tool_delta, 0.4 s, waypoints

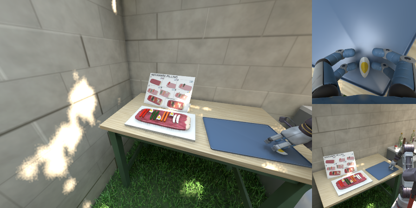R 614 437 383, -8 93 34, 98 1 21, 35, tips 18 -26 130, 18 25 131, -18 25 131, -18 -25 131. Base. Camera 460, 0 46 89, 100 0 0

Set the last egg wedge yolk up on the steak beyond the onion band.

R497500508500500500501t500500500i500500500m500499500r500501500 B500500500
